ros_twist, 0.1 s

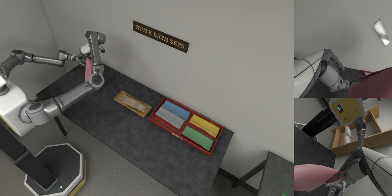R 671 -3 429, 21 43 -88, -91 41 -2, 0, tips 17 41 135, 19 54 135, 7 49 67, -11 47 60. L 746 117 248, -7 -95 -32, -100 8 0, 19, tips 15 -27 134, 17 -76 135, 7 -47 80, -11 -43 70. Base. Camera -105 -1062 1433, 55 33 -77, 57 -82 6

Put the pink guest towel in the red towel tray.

right_twist: {linear: {x: 0.001, y: -0.001, z: -0.004}, angular: {x: -0.03, y: -0.10, z: -0.01}}
right_gripper: {position: 0.000}
right_thumb: {thumb_x: 0.000, thumb_y: 0.000, thumb_z: 0.000}
right_index: {index_x: 0.000, index_y: 0.000, index_z: 0.000}
right_middle: {middle_x: 0.000, middle_y: 0.000, middle_z: 0.000}
right_ring: {ring_x: 0.000, ring_y: 0.000, ring_z: 0.000}
left_twist: {linear: {x: 0.004, y: -0.032, z: 0.015}, angular: {x: 0.03, y: 0.00, z: -0.06}}
left_gripper: {position: 0.021}
left_thumb: {thumb_x: 0.000, thumb_y: 0.000, thumb_z: 0.000}
left_index: {index_x: 0.000, index_y: 0.000, index_z: 0.000}
left_middle: {middle_x: 0.000, middle_y: 0.000, middle_z: 0.000}
left_ring: {ring_x: 0.000, ring_y: 0.000, ring_z: 0.000}
cmd_vel: {linear: {x: 0.000, y: 0.000}, angular: {z: 0.00}}
